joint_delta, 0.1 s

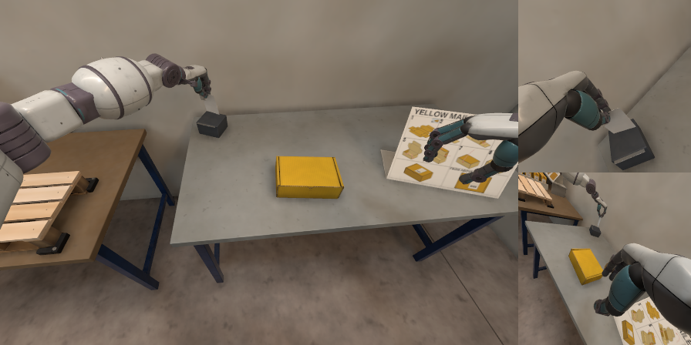R joints 68 100 -54 124 112 -44 -25, 508 -417 1147, 8 9 -99, 73 67 12, 61, tips 21 17 153, 30 98 155, 6 99 154. L joints 93 41 -83 64 67 -28 17, 1005 295 1037, 34 -8 -94, -91 24 -35, 0, tips 22 -51 152, 30 -66 154, 6 -66 154. Torso joints 525. Base. Head 3 49. Camera 158 5 1497, 65 4 -76, 6 -100 0

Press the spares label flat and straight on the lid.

R494423522459468441481501t500500500i500500500m500501500 L488518516604343449670500t502489496i500507497m501504498 B500500500
